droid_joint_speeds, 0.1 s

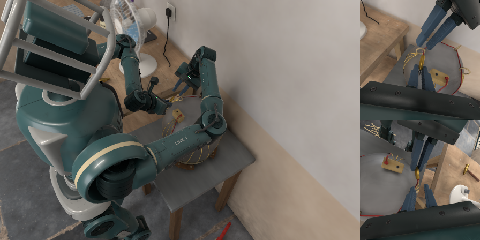R joints 80 0 -74 61 -80 94 -151, 452 97 359, -35 28 -89, -47 77 43, 22. L joints 75 23 -100 134 -156 115 116, 392 83 326, 76 16 -63, 22 -98 1, 10. Torso joints 480. Base. Camera -4 -539 1118, 38 51 -77, 83 -56 4

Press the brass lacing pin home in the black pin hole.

[-0.15, 0.19, 0.08, 0.36, 0.12, -0.05, -0.04, 0.80, 0.42, -0.30, -0.36, -0.08, 0.39, 0.09, 0.47, 1.00, 0.000, 0.000, 0.000, 0.00]
